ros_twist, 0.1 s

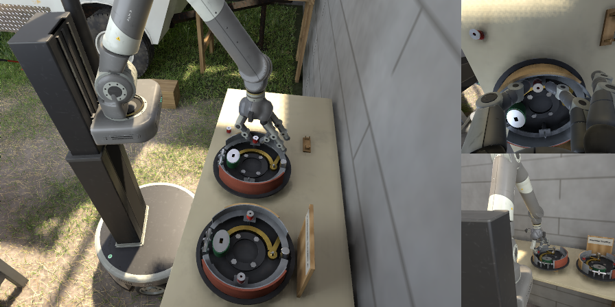R 511 -71 96, 6 -2 -100, 91 -40 7, 28, tips 0 -27 175, 30 107 171, 0 24 178, -30 108 170. Base. Camera 367 -839 827, 5 69 -73, 100 -7 0

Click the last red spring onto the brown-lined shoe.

twist: {linear: {x: 0.000, y: 0.005, z: 0.040}, angular: {x: 0.00, y: 0.00, z: 0.00}}
gripper: {position: 0.032}
thumb: {thumb_x: 0.000, thumb_y: 0.000, thumb_z: 0.000}
index: {index_x: 0.000, index_y: 0.030, index_z: -0.026}
middle: {middle_x: 0.000, middle_y: 0.010, middle_z: 0.000}
ring: {ring_x: 0.000, ring_y: 0.038, ring_z: -0.029}
cmd_vel: {linear: {x: 0.000, y: 0.000}, angular: {z: 0.00}}
